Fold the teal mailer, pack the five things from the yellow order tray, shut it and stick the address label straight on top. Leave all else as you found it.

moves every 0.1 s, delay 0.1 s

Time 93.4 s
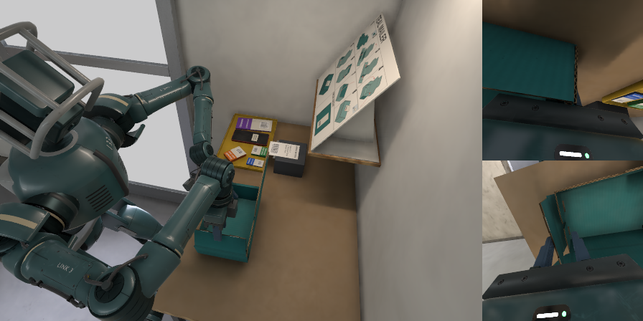C546 R486674352498599490521511597044e449627291 L498705407550586489521501598010e463637485

R497498483507500499500
R500500494
hold
hold
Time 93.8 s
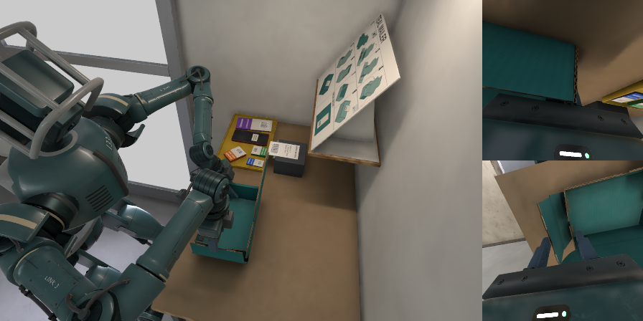C546 R485673346499600498521503598050e446628285 L498705407550586489521500598010e463637485

R497499485505500499500
R494498469511500497500
R493497460514501497500
R493498461514500497510
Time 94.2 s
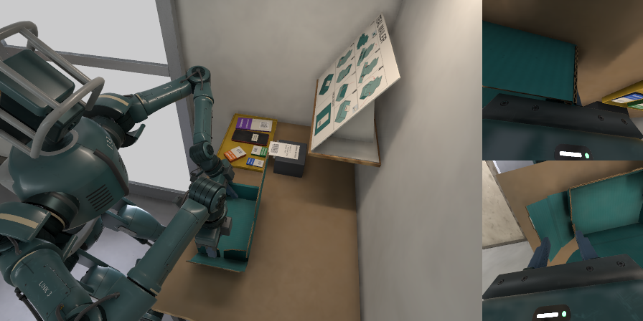C546 R484673340501600505521495598050e440630277 L498705407550586489521501598010e463637485

R492505461516500497500
R492512458518500497500
R492519455520500497500
R492523457520500496504
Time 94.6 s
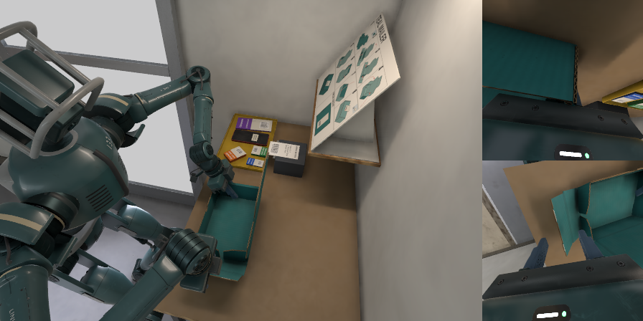C546 R480675321507595532520467592060e415641257 L498705407550586489522500598010e463637485

R495529474517500496500
R499533493514500497500e475511492
R502536504512500498500
R503534508511500498500
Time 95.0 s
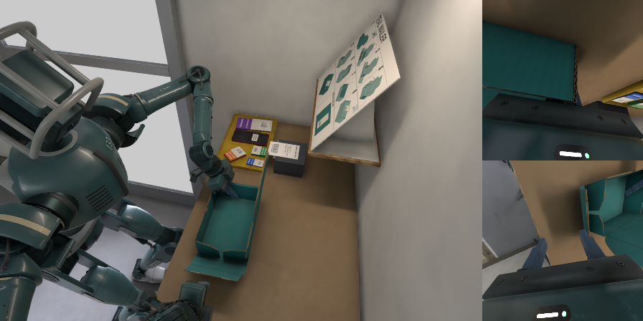C546 R478687312512583554518445582064e402647252 L498705407550586489521501598010e463636485

R507524526511500498500
R511511545511500498500
R512499552509500498500
R511492547506500498500
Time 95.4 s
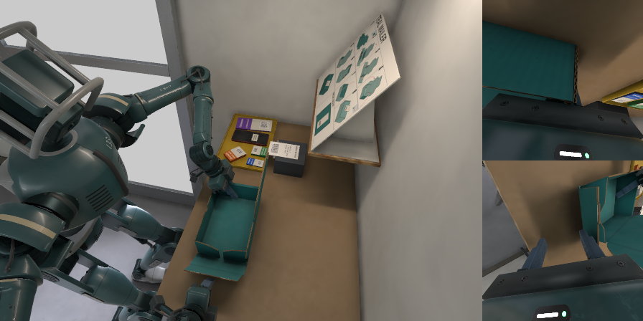C546 R480696322514575565516433573064e405651253 L498705407550586489521500598010e463636485

R510491543504500499500e525501510
R510493542505500499494e523502510
R509496539508500498500e518506509
R507498533511500498500
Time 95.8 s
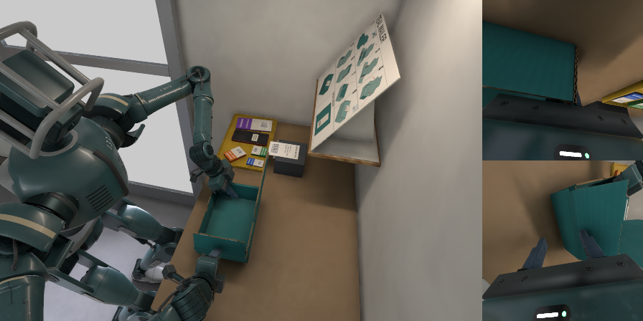C546 R485692343516568572514426566058e417654258 L498705407550586489521501598010e463637485

R505499520508500499500
R502499509
hold
hold
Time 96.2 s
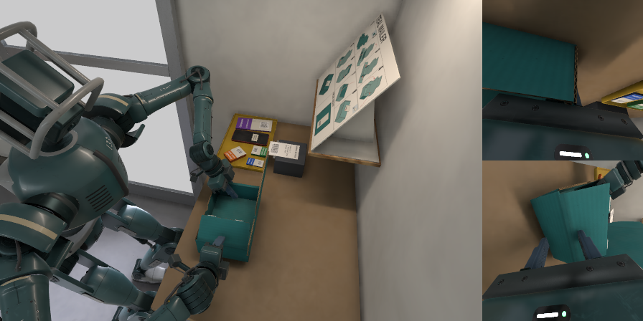C546 R486691349517560578513420559057e418656259 L498705407550586489521501598010e463637486

hold
R503505512493499501488
R506508520486499503482
R505509519477499505500
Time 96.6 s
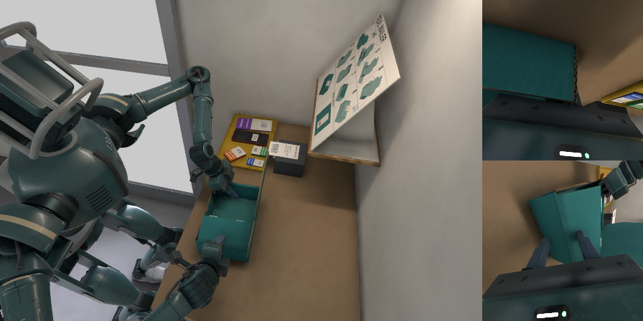C546 R487692352516565574513424563049e420655260 L498705407550586489521500598010e463637485

R503511509470500507494
R502513506468500507497
R502515505468501506500e538472536
R501516505469502500500e533474537
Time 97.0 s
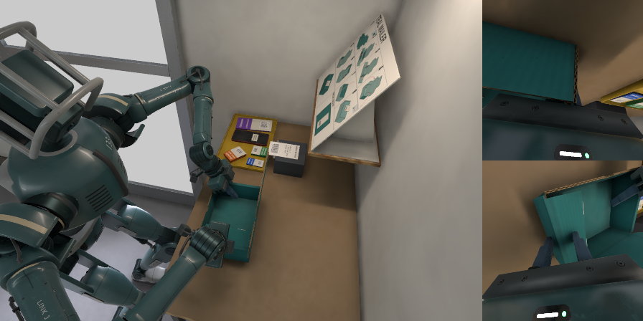C546 R488695355508593536519463591038e439642274 L498705407550586490520500598010e464636485

R501516504471503493496e526475535
R501517503473503486495e521482532
R501517503475502481500e519486533
R501516502477501475500
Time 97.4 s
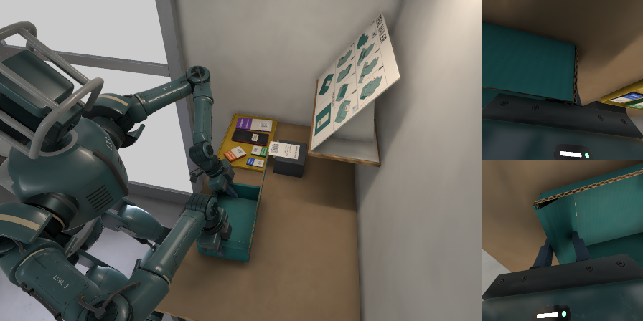C546 R488699354526596494520501598036e449632288 L498705407550586490520500598010e464636485

R501515501480499474488
R499512502489498483500
R498511503497499494483
R498512502501501499500
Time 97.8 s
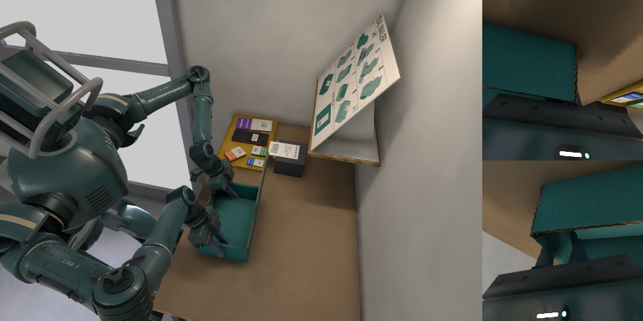C546 R488700353550584479520512597028e451629294 L498705407549586489521500598010e463637486

R497512501503501500490
R497512501506501499490
R497511501508501499490
R497510501505501500490
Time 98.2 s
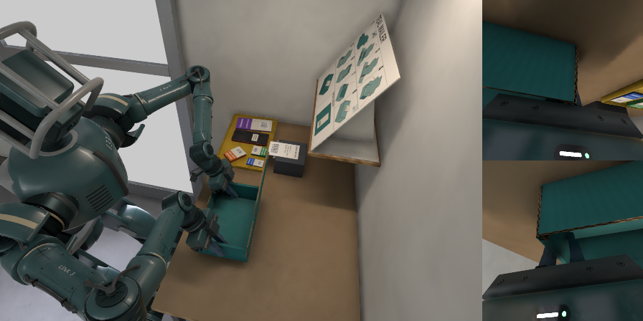C546 R488700352553584487520502598020e450630290 L498705407549586489521500598010e463637486

R498510502501501502491
R498510502499500503492
R498510502499500503492
hold
hold
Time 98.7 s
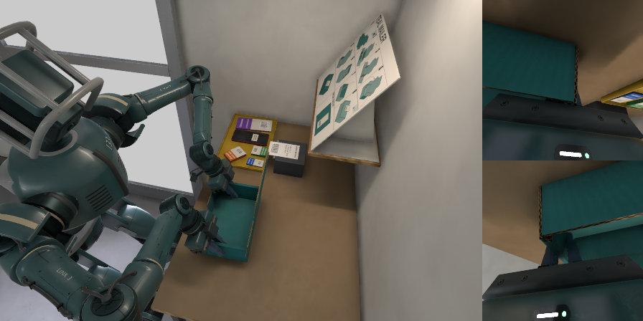C546 R488700352554584489521499598016e448631288 L498705407549586489521500598010e463637486

hold
hold
hold
R498510503497500503518
R498510505495500504500
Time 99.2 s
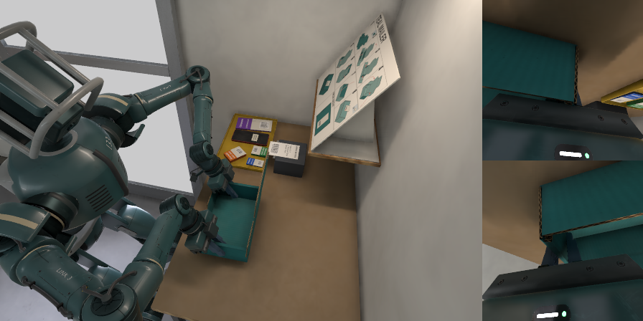C546 R488700352554584489521499598016e448631288 L498705407549586489521500598010e463637486

R499510506493500504500
R502504503492500502500
R502502502493500502500
R502502503494500502490
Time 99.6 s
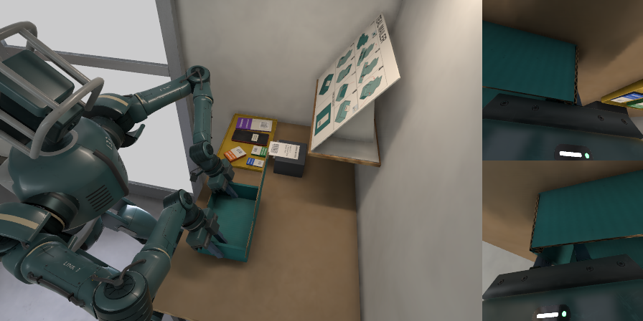C546 R487703354551584481521509597035e451631293 L497705407550586489522500598010e463637486

R502502502496500501490
R501502503499500501490
R500502502501500500490
R500501501503500499490
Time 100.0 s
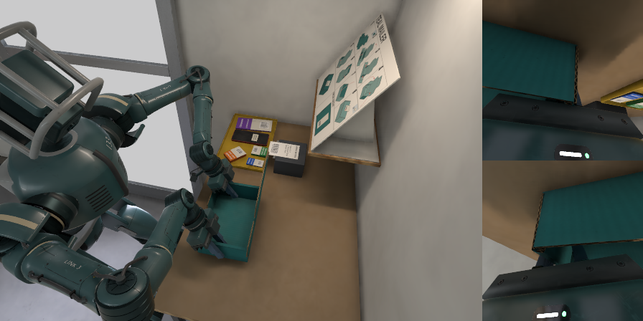C546 R487703352550584479521512597027e452630295 L498705408550586489521500598010e463637486

R501501502507500499490
R501501502509500499490
R501501502506500499491
R501501502501501500493
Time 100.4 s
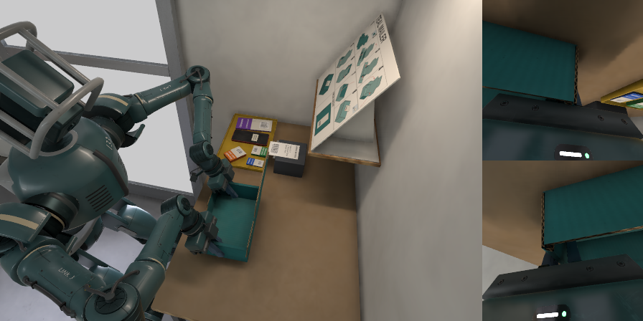C546 R487702352552585489521500598012e448632287 L498705408550586489521500598010e463637486

R501502503500500500494
R502502504500500500495
R502502505500500500495
hold
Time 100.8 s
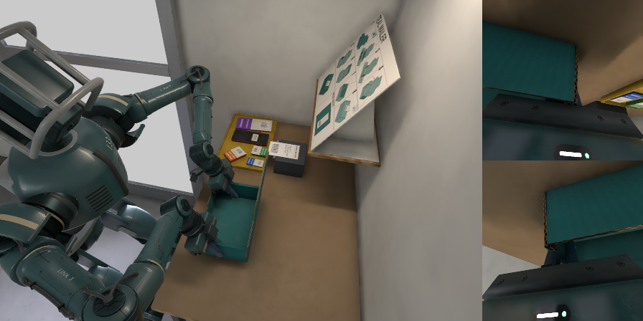C546 R487702352552585488521500598009e448632287 L498705408550586489521500598010e463637486

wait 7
R502502505501500500508
hold
R502507505
R502512505
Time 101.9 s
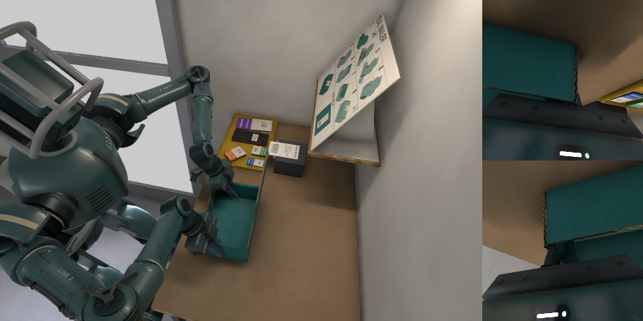C546 R487702352552585488521500598010e448632288 L498705408550586489521500598010e463637486

R502516505
R502517505501499501508
R502518506
R502518505
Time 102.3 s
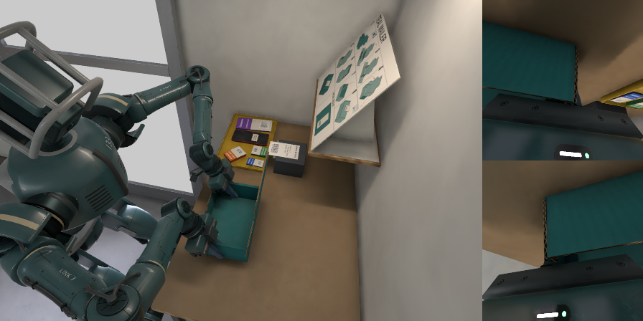C546 R487705352551585488521501598011e449634288 L498705408549586489521500598010e463637486

R502518505501500500508
hold
hold
R503516504500500498500
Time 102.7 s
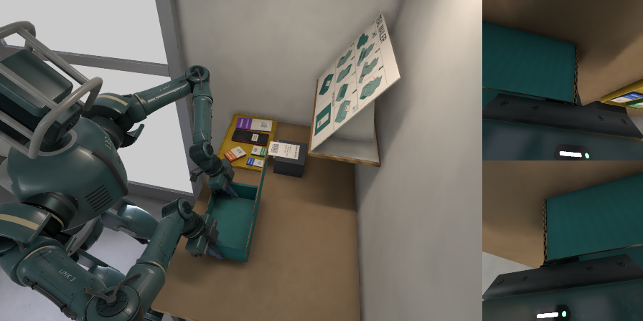C546 R487706352550586489521500598011e449634288 L497705408550586489521500598010e463637486

hold
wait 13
R502505502500500498519 L500504499499500497520
R502496501 L500496499
R502494500 L501494500
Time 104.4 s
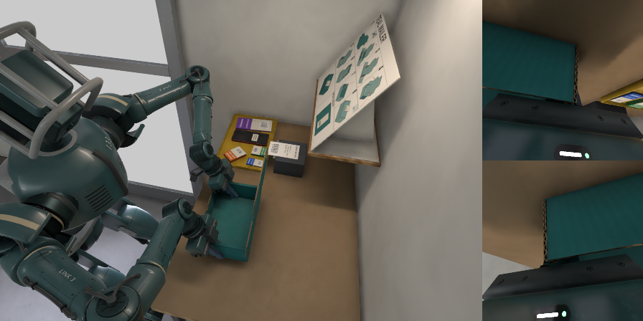C546 R487706352550586490521500598014e449634288 L497705408549587489521500598012e463636486

R502493498499501498500 L501493500500500497500
R502481498500500503500 L502481499501500503500
R503466499502500508530 L503466499502499508540e498476498
R502458499503501511500 L504458501501498511540e496473498
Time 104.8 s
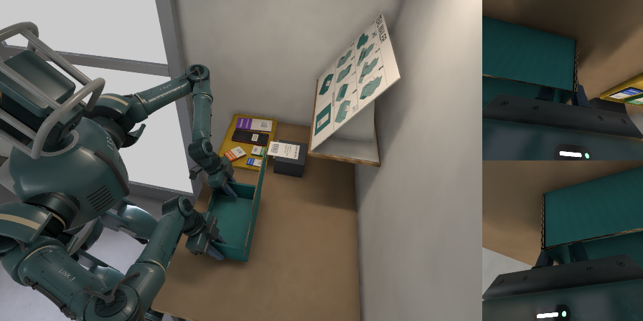C546 R487701352549587490521500598030e448631287 L498700408549587489521500598030e462634486

R500461496504505511500 L503462506499494512540
R492474485508520509500 L502478523491476512536
R483487475512537508500e484495481 L502495542483457510500
R478493469514546507500e480498476 L502504553479446509500
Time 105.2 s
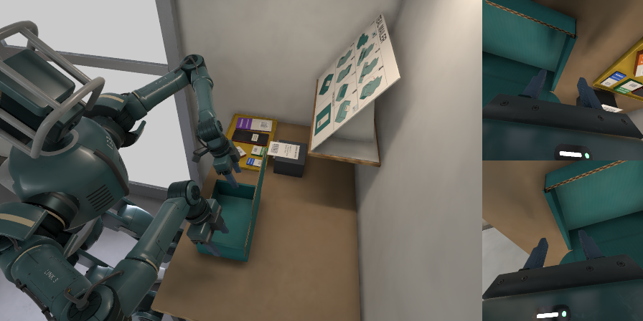C546 R487686349535593492533496594060e444624283 L499685412535593492506507600066e459627488

R477494469515548507500e476502472 L501507556479444509500
R476494469516547507500e472505470 L502508555479444509500
R477494468516547507500e467507468 L503509555480444508500
R477493469517546508500e462508468 L503510556481444508500
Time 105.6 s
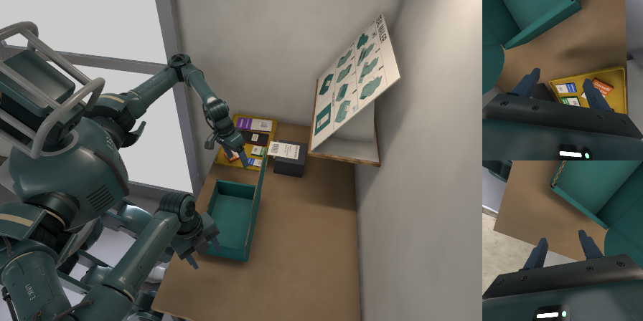C546 R477682337519598494585486551060e434624272 L500687434530595488432530567084e443634505

R477493469518546508500 L502512556481444507500
R477493469519545508500 L503513555481443506500
R479493471518542508500 L503513554481443505500
R486496481511527506500 L503514553481443505500
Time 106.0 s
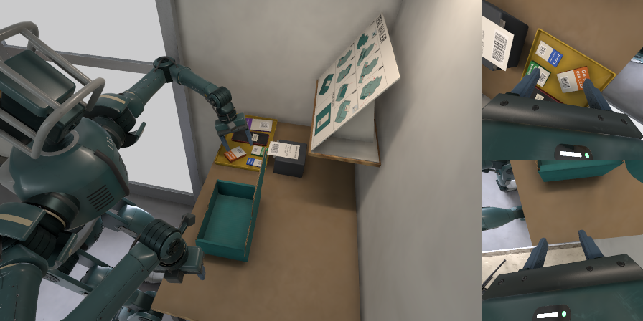C546 R466679322509599514597495475060e410631256 L501692461532594485407527475084e422643515

L504515552481443504500
L505517550481444502500
L504516544483447501500
R500501500500500500500 L502510527489466500500
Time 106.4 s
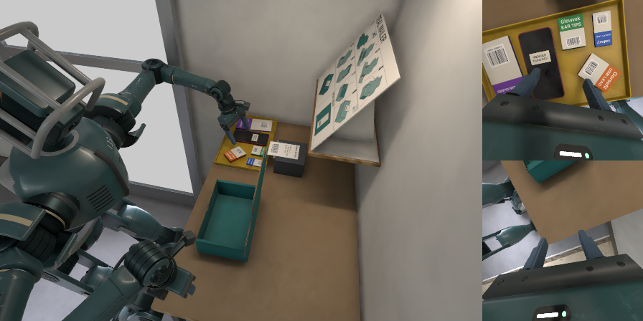C546 R464678319508598519591500460060e407632255 L503698480537592487448509415084e413645517

L501504510
hold
hold
hold
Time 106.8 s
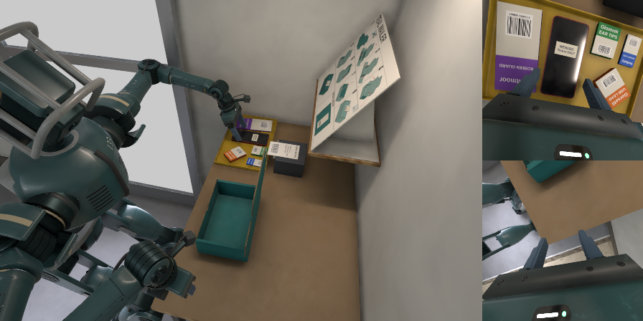C546 R464678319508598519591500460060e407632255 L503700487541591489475500403084e410646518

hold
L500500499500500500500
hold
L500500500
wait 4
R499500499
hold
hold
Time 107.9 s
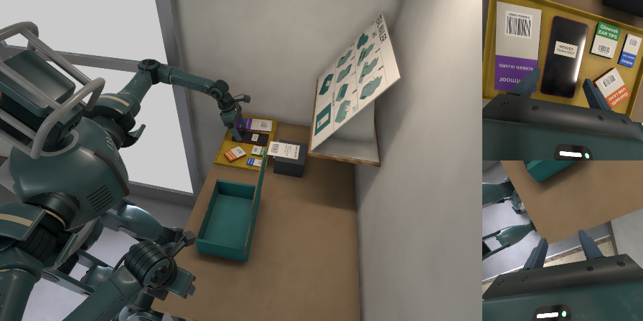C546 R463678319508598519591500460060e407632255 L503700487541591489475500403084e410645518

hold
L508501498
L516501496
R501500500 L520501496
L519502496500499500500
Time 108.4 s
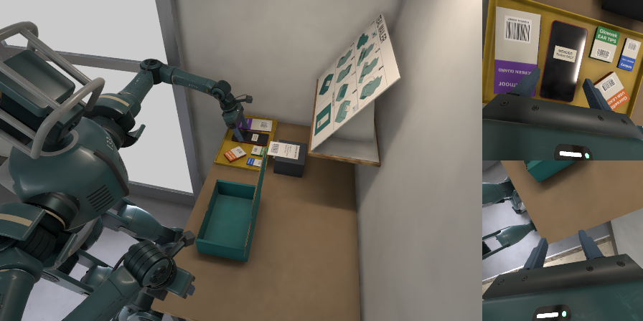C546 R463678319508598519591500460060e407632255 L508701486541591489475500403084e415645517

L515505497
L511508498
L506510499
L503510499
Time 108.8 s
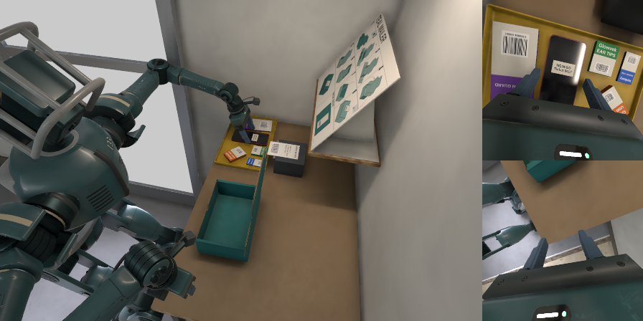C546 R464678319508598519591500460060e407632255 L513702485541591489476499403084e420644516

hold
L500503500501500500491
L500501501
hold
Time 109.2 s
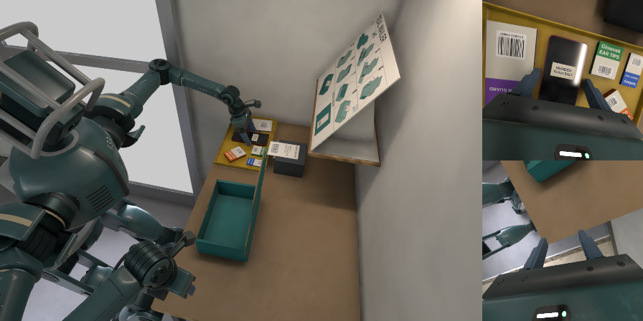C546 R464678319508598519591500460060e407632255 L514705485541591490476500403083e421644515

L501501502500500500491
hold
hold
hold
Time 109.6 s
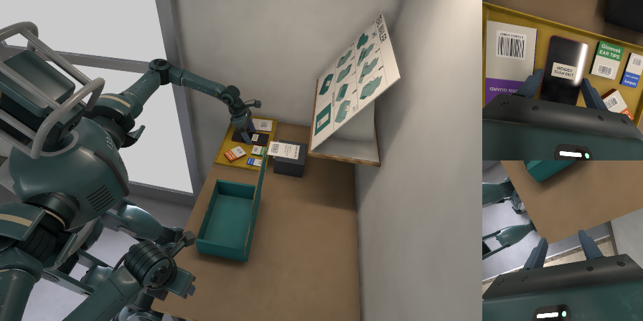C546 R464678319508598519591500460060e407632255 L514705485541591490476500403074e421644515

L500501500500500500491
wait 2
L500495500
L500486500
L499469498500501499500
L496455496500504500500
L491448490500513500500
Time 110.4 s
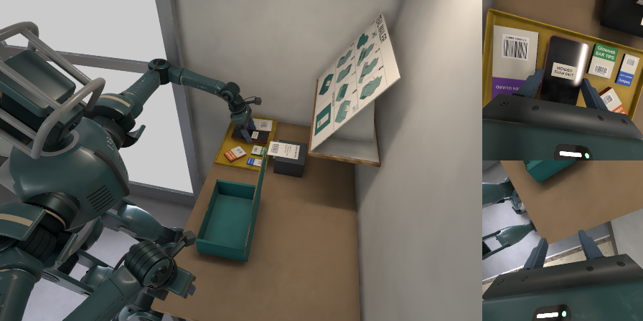C546 R464678319508598519591500460060e407632255 L514699485541591490475500403073e420644516

L486450483499524500500
L479458472499533500500
L474468462500538500500
L470479451500540500500
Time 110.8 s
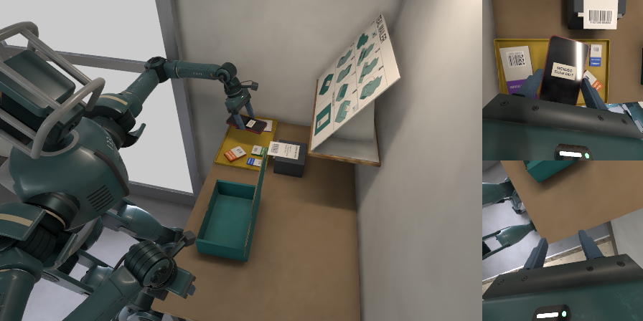C546 R464678319508598519591500460060e407632255 L508679478536591478447500415073e418643516

L469488442499540501500
L470495436499537501500
L474499434499535500500
L478502434499532500500e532489487
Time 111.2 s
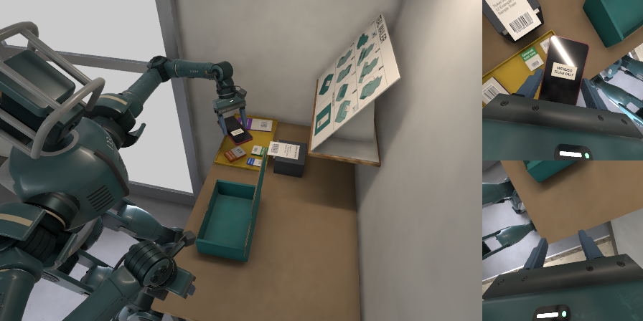C546 R464678319508598519591500460060e407632255 L494673452516591461408500461073e426641514

L482503434499530500500
L486503433500528500500
L490505433500526500500
L496505433499520500500e549489464
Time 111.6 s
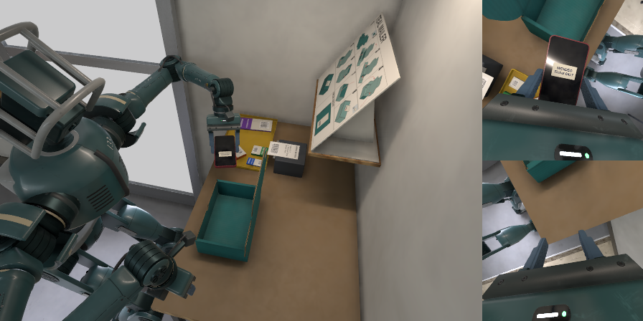C546 R464678319508598519591500460060e407632255 L487675424498591458400500504073e445636504

L501506434499513500500e547490458
L506506434499506500500e544491453
L511507434500502500500
L516508436
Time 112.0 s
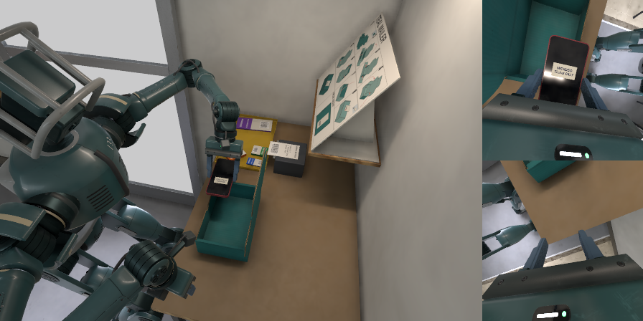C546 R464678319508598519591500460060e407632255 L487677396491591459402499521073e463632484

L519508441
L514505462
hold
hold
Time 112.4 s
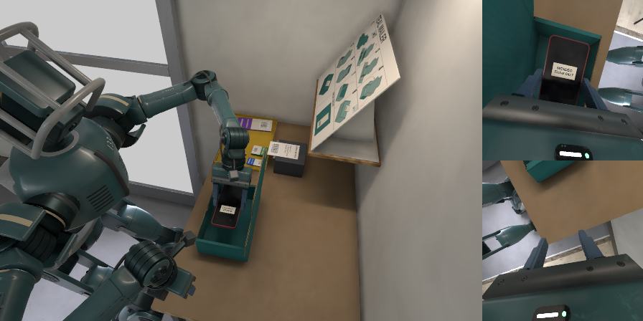C546 R464678318508598519591500460060e407632255 L493680376491591460402499521073e472632469

hold
hold
hold
hold
L501515498
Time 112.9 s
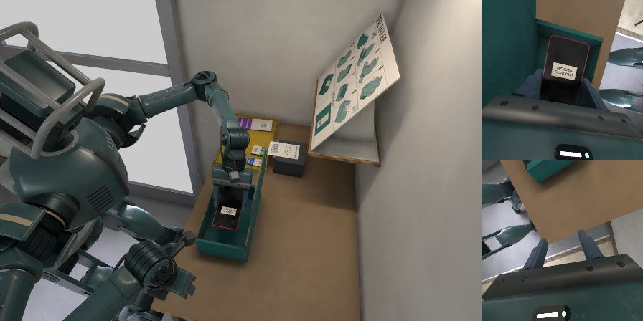C546 R464678319508598519591500460060e407632255 L493680376491591459402500521073e471632470

L501531497
L500539497
L500537497e502513498
L500535497
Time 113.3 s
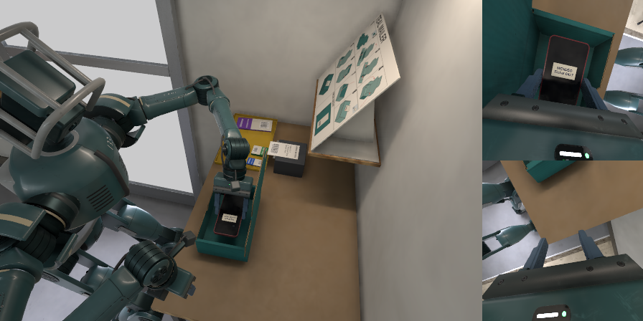C546 R464678319508598519591500460060e407632255 L493691375491591459402500521073e472637469

L501531497
L500522499
L500514500499500500514
L500507500499500500513
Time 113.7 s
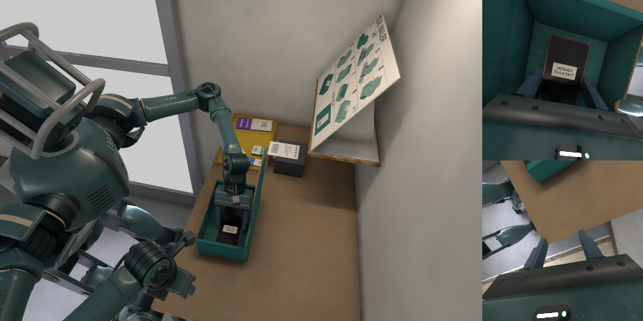C546 R464678319508598519591500460060e407632255 L493704374491591459402500521073e473643467

hold
L500501500
L500501500501500500500
hold
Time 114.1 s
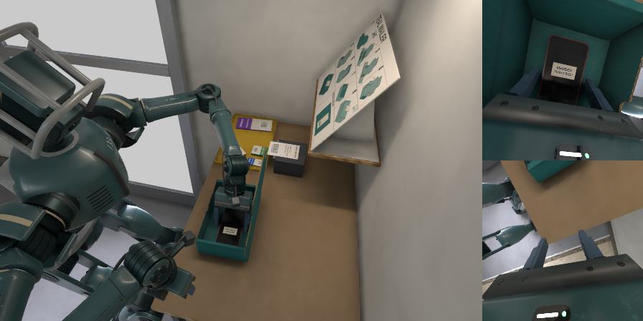C546 R464678319508598519591500460060e407632255 L493705374491590458402500521086e473644467

hold
hold
L500478500
L501454500
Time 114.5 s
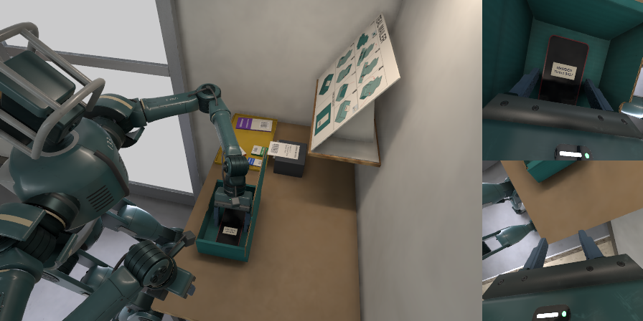C546 R464678319508598519591500460060e407632255 L493705374491591459402500521086e473643467

L501441500
L499446504
L491462526e487482525
L483478550e476491546
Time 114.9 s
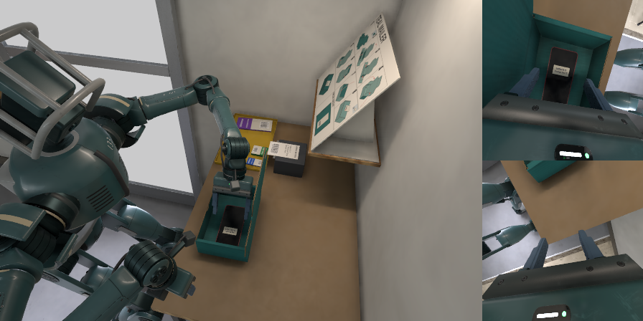C546 R464678319508598519591500460060e407632255 L493682376491591459402500521086e470633472

L481488565e466500558
L485492569500499500500e460506557
L491493570500495500500e454507554
L495494570500490501500e450506548
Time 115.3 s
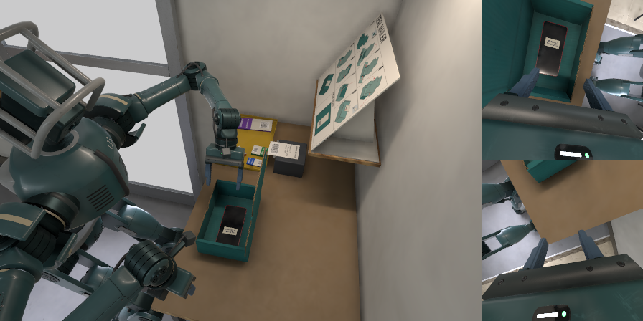C546 R464678319508598519591500460060e407632255 L487677399492591458402501520086e459633490

L499494571500483501500
L503495571501477501500
L506496572501473500500
L509497572501472500500
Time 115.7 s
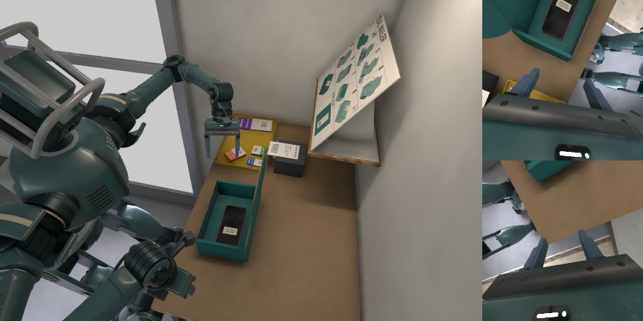C546 R464678319508598519591500460060e407632255 L486674429502590457400500497086e437637509

L512498572501471500500
L514500572501469501500
L515502573501468501500
L516505573501466500500
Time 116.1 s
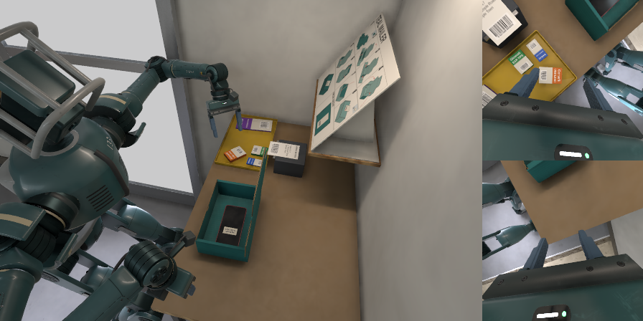C546 R464678319508598519591500460060e407632255 L492673462521591463413500451087e414643517

L516510573501463500500
L516516571501461500500e481507501
L515527564501459500500e486506500
L514537554501460500500e490504500
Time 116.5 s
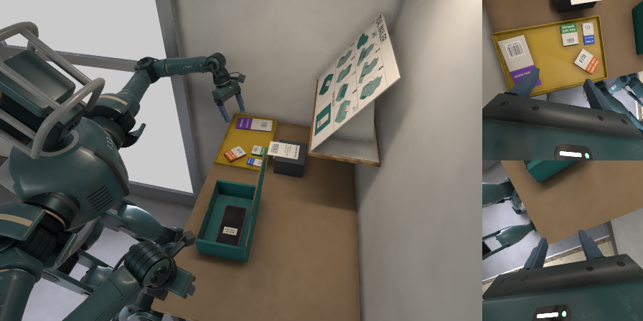C546 R464678319508598519591500460060e407632255 L497677488535591476444499417087e407645518

L510551539501471499500e493501500
L505558524501484499500e497501500
L502541512501493500500
L501516504
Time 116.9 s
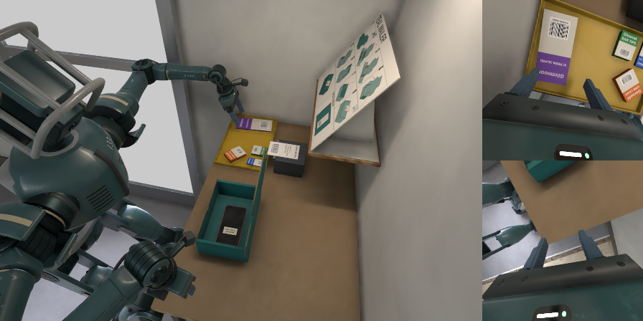C546 R464678319508598519591500460060e407632255 L502696506542591492483499402086e404646518

hold
hold
hold
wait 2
L504501502500501502500
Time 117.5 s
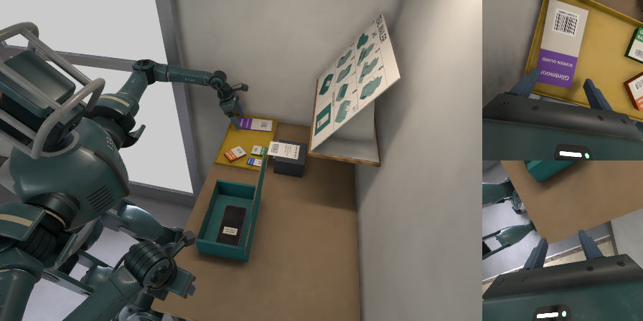C546 R464678319508598519591500460060e407632255 L502700507542591494485500401086e404646518

L508502505501501504500
L510503506501501505500
L509503505501500505500
L506505504501500504500
